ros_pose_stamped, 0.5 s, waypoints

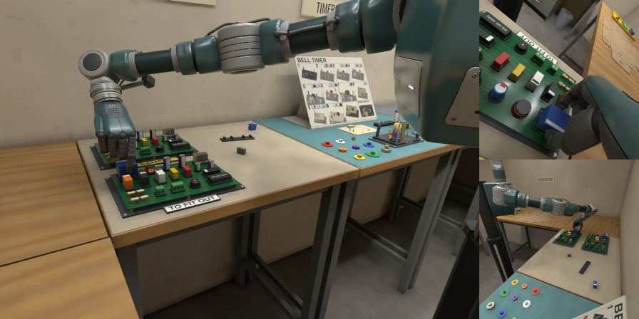R 606 -97 898, -1 1 -100, -75 66 1, 17, tips 15 25 124, 15 69 125, 6 45 62, -10 42 56, -22 42 51. Base. Camera 204 438 1178, 24 -90 -38, -96 -27 5
pose: {position: {x: 0.6061, y: -0.0973, z: 0.8978}, orientation: {x: 0.410, y: -0.912, z: -0.004, w: 0.002}}
gripper: {position: 0.0166}
thumb: {thumb_x: 0.0154, thumb_y: 0.0252, thumb_z: 0.1243}
index: {index_x: 0.0149, index_y: 0.0689, index_z: 0.1253}
middle: {middle_x: 0.0064, middle_y: 0.0446, middle_z: 0.0624}
ring: {ring_x: -0.0103, ring_y: 0.0419, ring_z: 0.0558}
little: {little_x: -0.0220, little_y: 0.0422, little_z: 0.0509}
base: {forward: 0.0000, left: 0.0000, turn_left: 0.000}

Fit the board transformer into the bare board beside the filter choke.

pose: {position: {x: 0.6059, y: -0.0968, z: 0.8893}, orientation: {x: 0.412, y: -0.911, z: -0.007, w: 0.003}}
gripper: {position: 0.0016}
thumb: {thumb_x: 0.0145, thumb_y: 0.0392, thumb_z: 0.1203}
index: {index_x: 0.0174, index_y: 0.0547, index_z: 0.1213}
middle: {middle_x: 0.0065, middle_y: 0.0447, middle_z: 0.0623}
ring: {ring_x: -0.0105, ring_y: 0.0422, ring_z: 0.0557}
little: {little_x: -0.0214, little_y: 0.0414, little_z: 0.0516}
